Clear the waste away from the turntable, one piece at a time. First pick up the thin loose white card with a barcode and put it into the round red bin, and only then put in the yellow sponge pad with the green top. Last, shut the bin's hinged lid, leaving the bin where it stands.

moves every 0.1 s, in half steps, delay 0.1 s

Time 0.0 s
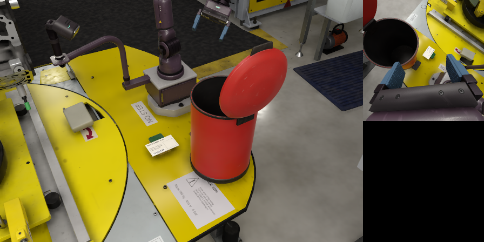C541 R520644538459567438409473530094e475615607

hold
R488516488498510488500
R471538470496526468500
R456558455493542449500
R448570448491552440500
R445576446491558435500
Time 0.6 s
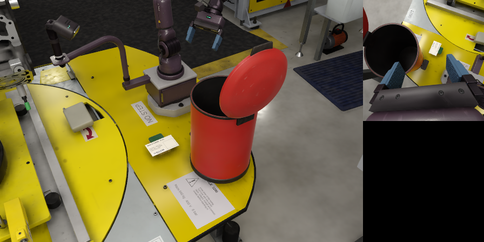C541 R513654531465575444414499551094e474615608

R445578446491562433500
R446576449493564434500
R449574452495564435500
R453574458498566438500
R455574462502570440500
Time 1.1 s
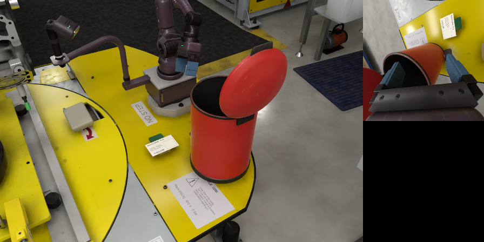C541 R498675517486587453471541586094e475615608

R456572466503572442500
R458570471503572447500
R460570477506574450500
R461572479507576453500
R461572484505578457500
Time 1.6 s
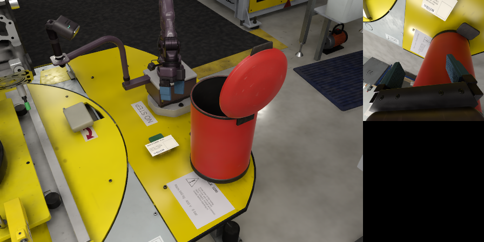C541 R487694509503592460552533579094e480614596

R462572486506580461500
R463574491506580466500
R461576494504582469500
R463578500502582475500
R465578500502580481500
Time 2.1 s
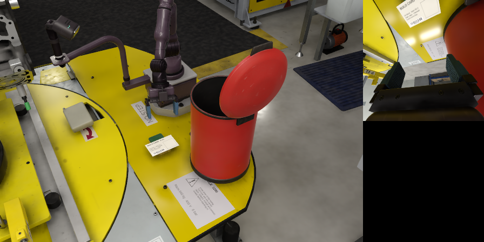C541 R476715506504592461598504519094e485616579

R468576504500578485500
R469574506498576490500
R474568506497574497500
R477562508496572500500
R481556505492566503500
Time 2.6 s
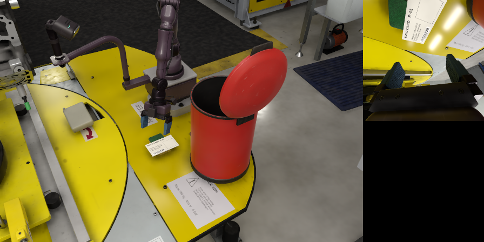C541 R468734508485592463586494449094e487623561

R482552506490562504500
R488542503490554504500
R491530501490542502500e505526467
R496518500495526502500e500516480
R497508501e499506493
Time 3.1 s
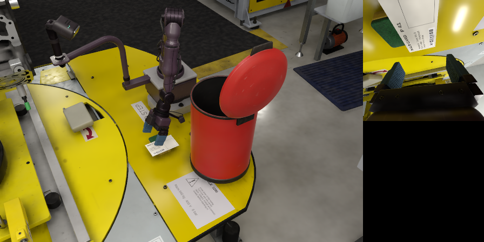C541 R464746509464588468551490415094e490632548

hold
hold
R496522494
R490544487
R485554483
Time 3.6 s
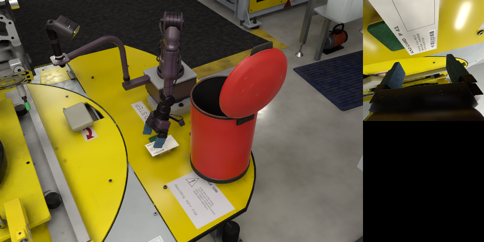C541 R464750508464588469550490414094e489634546

R484554482
R487544486
R491530490
R493514495
hold
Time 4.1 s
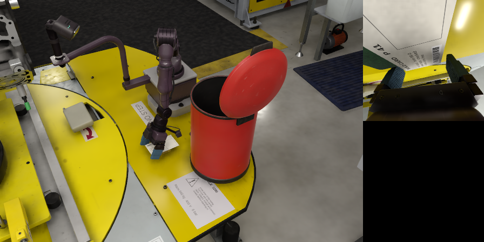C541 R460761504464588469550490414094e484645536

R500500500
R502500501498500499477
hold
hold
hold
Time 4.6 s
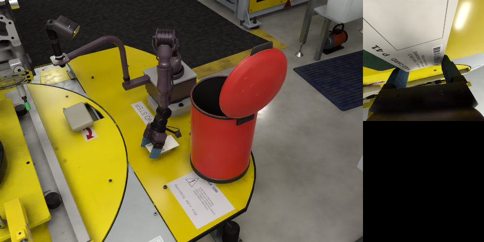C541 R460761504464588468550489414075e482645536

R500496500
R500478500500500500495
R500456500
R500432500
R498424499502500501500
R500448500
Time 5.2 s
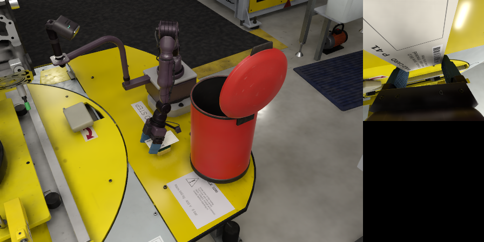C541 R460752504464588468550489414075e486638541

hold
R500500500500500500500
hold
hold
R501480498499490491500
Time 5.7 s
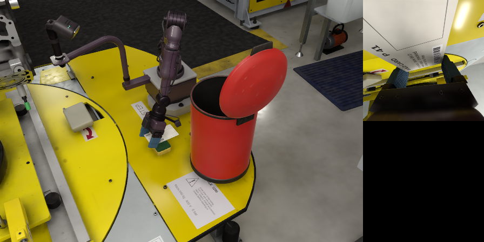C541 R460746504464588469550490414075e492634546

R505460498500480485500
R509446495500474480500
R511440494499470478500
R513432490497468477500
R515426489493468480500
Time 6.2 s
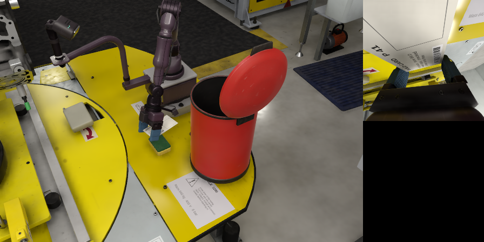C541 R462735503483591463563481424075e486626556

R521418485492468479500
R524410484493468480500
R529404482494468482500
R536398481495470487500
R543396481496472490500
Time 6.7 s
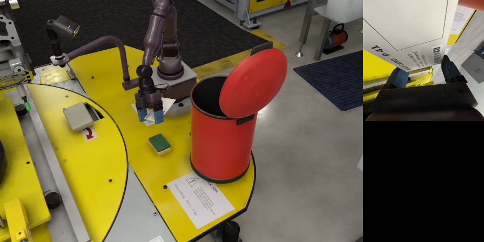C541 R468712499512589457577464448075e483618572

R548398484499476493500
R557402483500478496500
R566408482499480497500
R575416482496480500500
R583424483495480502500
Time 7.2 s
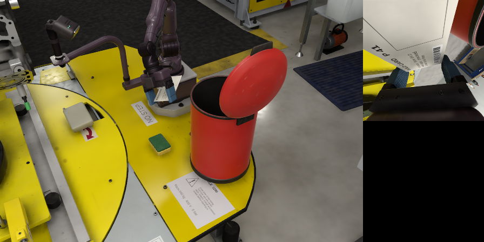C541 R482685495527587460585459467075e483615583

R591436484494480504500
R600448484491478505500
R607464484493476506500
R610482486497476507500
R608506485501478509500
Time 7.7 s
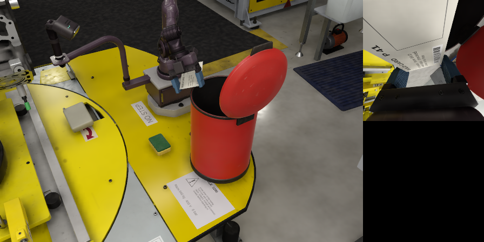C541 R507669490531587461591461487075e486615583

R602530485505480509500
R589558485510480513500
R573580487512478518500
R550598491511476520500
R531606494510476522500
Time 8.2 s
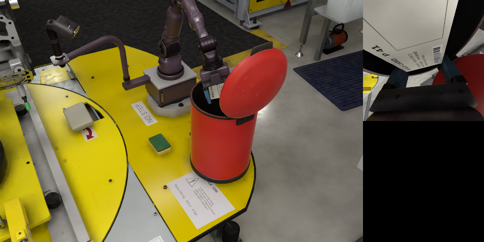C541 R533679486527592473596473504075e497620570

R519610497508474521500
R511614500507474520500
R506614501504476517500
R506612502503478514500e536542461
R506612502502480512500
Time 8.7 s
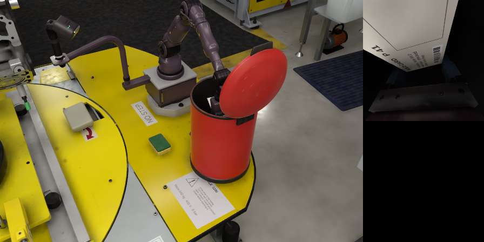C541 R538710485514598484596490526075e507630557

R507612503501482509500
R505610504501482509500
R503604503499484506500
R504588502500486504500
R502566501498490504519
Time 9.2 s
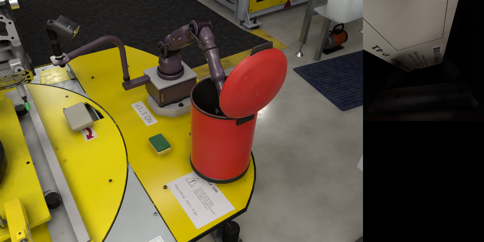C541 R539740486507599488591498542075e515644546

R500534500499494502500
R499510502
R500500500
hold
hold
R500464500502502496500
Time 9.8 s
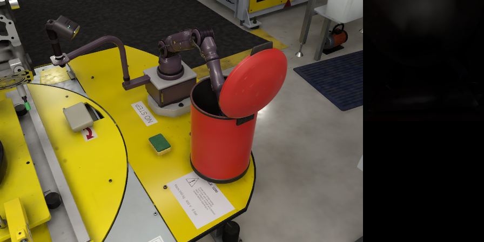C541 R540749486506599488589500546094e516649543

R500426500503504493500
R500402500502506490500
R500394500503508488500
R503390499505508487500
R501390498504508486500
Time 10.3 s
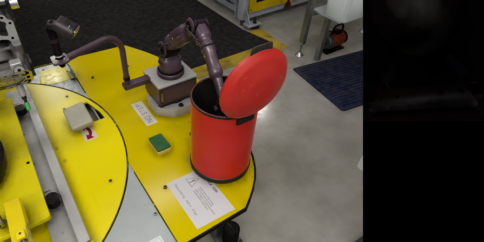C541 R540730486513599489590493543094e510638549

R498390499501508487500
R496388500499508487500
R492390503494506484500
R487392505488504486500
R474396511483502489500
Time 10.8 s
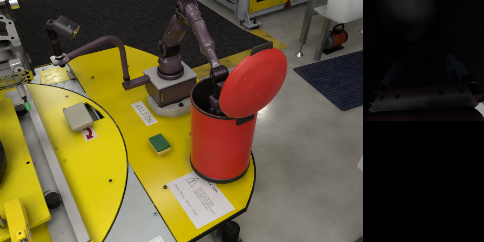C541 R539699487525596487591481536094e501627559

R459402520479500493500
R444414529472498499500
R431426536470498505500
R419442542473498508500
R411458547476500511500
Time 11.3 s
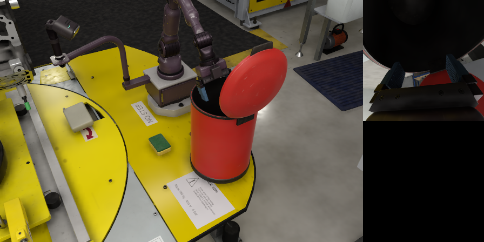C541 R527674493529590466590486540094e490616579

R405476549480504516500
R401492549487506521500
R397510548494510525500
R400528547497514527500
R406548543500514530500
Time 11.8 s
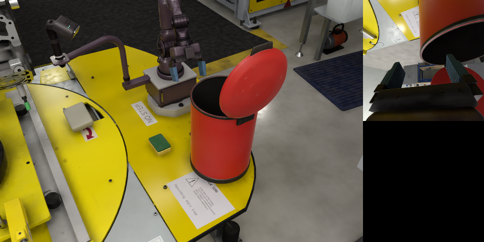C541 R501669506514586451592507538094e479614602

R415566538506514533500
R426580532510510533500
R436592527512506529500
R449600524516502524500
R460604522521498518500
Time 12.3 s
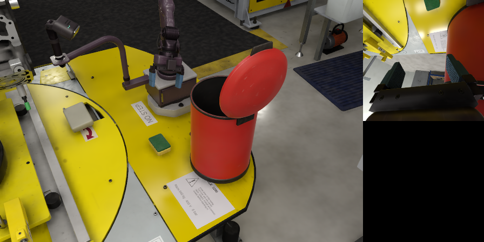C541 R479687516485588455590531530094e479614606

R468606519521492511500
R473608517517490505500
R480608516513488499500
R486608513509486493500
R492608509502484486500
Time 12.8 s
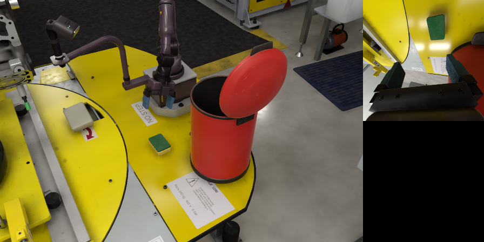C541 R471716521479593469585533542094e483614585

R495606507494484478500
R499594502488488473500
R503578497484492471500
R505556498485498474500
R503534497489500480500
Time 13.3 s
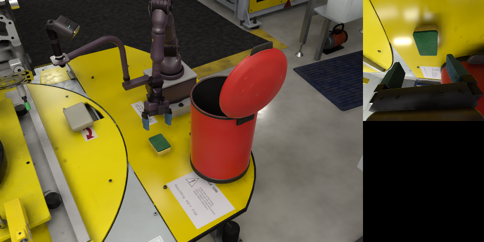C541 R470743522502593462584519551094e478625557

R503516497494500489500
R501504498497500497500
hold
hold
R503524493500500500488
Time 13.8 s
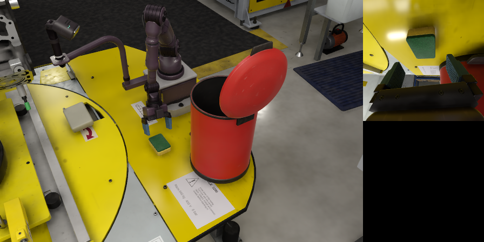C541 R470748522511590457586514550094e473630551

R506546485
R508558482
R507556479
R506544481
R504530486
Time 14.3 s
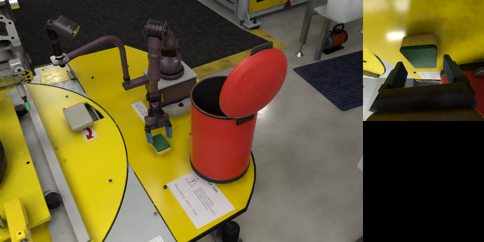C541 R472759518511590457586514550082e475641539

R502516494
hold
R500500500
R500500500500500500462
hold
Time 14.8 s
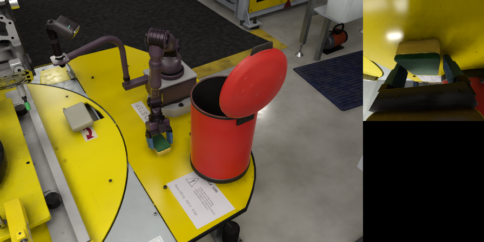C541 R472763516511590457586514550082e476645536

hold
hold
R500498500
R500480500
R500456500500500500497
